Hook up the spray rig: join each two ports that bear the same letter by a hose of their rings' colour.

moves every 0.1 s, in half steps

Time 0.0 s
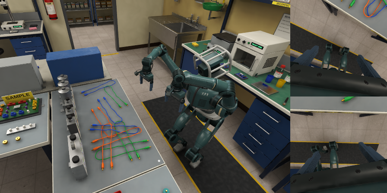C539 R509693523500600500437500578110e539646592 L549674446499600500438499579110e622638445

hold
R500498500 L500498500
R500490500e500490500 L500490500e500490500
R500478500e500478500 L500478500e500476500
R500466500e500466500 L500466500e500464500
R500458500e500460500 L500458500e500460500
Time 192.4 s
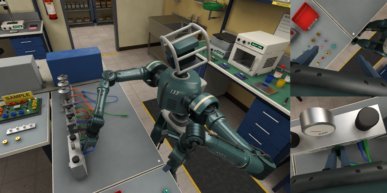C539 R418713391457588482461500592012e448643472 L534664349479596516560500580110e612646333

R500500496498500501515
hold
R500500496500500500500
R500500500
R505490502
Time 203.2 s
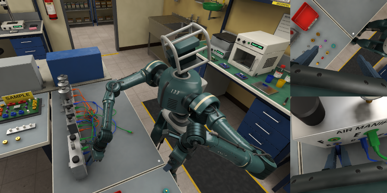C539 R427724376450584478459500591014e455655459 L535664349479596516560500580110e612646333

R458494484506506487500
R456496484499504498500
R465500487492498518500
R481500494490496519500e491490510
R496500501495498508500e490484514
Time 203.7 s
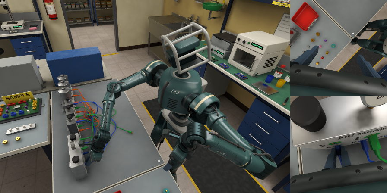C539 R425723375452585480460499592014e456655457 L535664349479596516560500580110e612646333

R501498502497500503500
hold
hold
hold
R498500501500500500513
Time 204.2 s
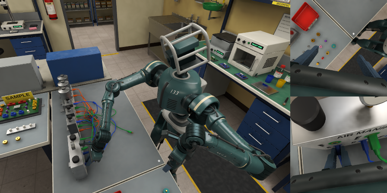C539 R425723375452585479460500592014e455654458 L534664348479596516560500580110e612646333

hold
hold
R502500499
R505488502
R511474507
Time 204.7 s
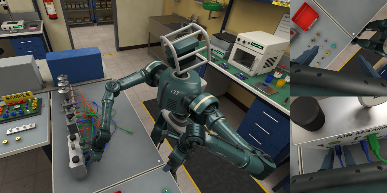C539 R426723375452585479460500591027e455653458 L534665349479596516560500580110e612646333

R518450515500502500500
R522432524500504500500
R512418545500510500500
R501416566500514500500e474442556
R491422584499518498500e473440572
